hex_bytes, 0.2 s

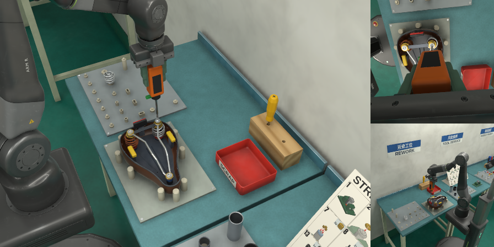R -99 722 884, -1 100 1, 90 0 45, 42. Base. Camera 1002, -1 72 70, 100 1 0

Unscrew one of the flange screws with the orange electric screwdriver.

7FC7AC76E800800800B61800800800
